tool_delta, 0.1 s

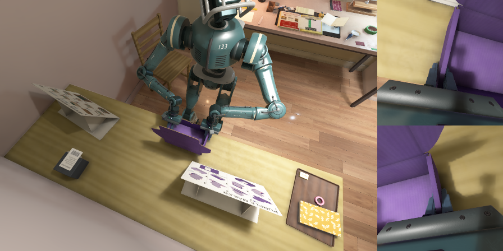R -139 983 461, -23 81 -55, -92 1 39, 9. L 100 970 409, -13 94 -33, -93 0 37, 15. Base. Camera 1007, -2 89 45, 100 2 0

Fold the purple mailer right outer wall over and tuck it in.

R497499507500502500491 L517501507500514501500 B500500500
